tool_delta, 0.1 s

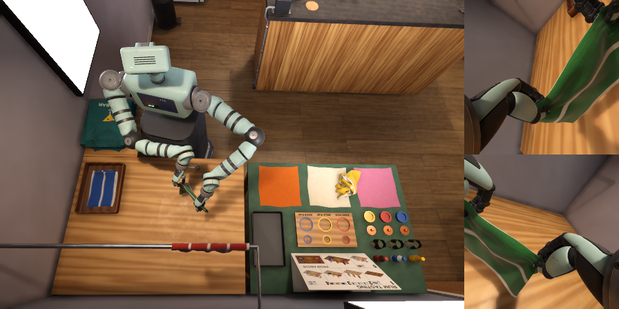R -209 1317 351, 17 97 -17, -73 0 -69, 1, tips 14 36 102, 17 49 105, 3 49 104. L -95 1318 233, 17 97 -17, 73 -1 69, 1, tips 13 -36 102, 17 -50 105, 3 -50 104. Base. Camera 1495, 4 93 37, 100 -4 0

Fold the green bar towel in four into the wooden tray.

R502502502500500500499t500509496i500492497m500497499 L498499502500500500499t501490496i500508497m500503499 B500500491
